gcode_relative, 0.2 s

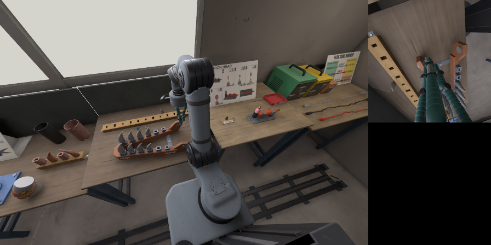R 521 28 146, -8 -2 -100, -91 -41 8, 17. Base. Camera 15 148 729, 62 -17 -76, -27 -96 0

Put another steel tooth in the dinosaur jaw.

G91 G1 X-24.4 Y34.3 Z3.9 A1.7 B-0.5 C-14.6 S0.0
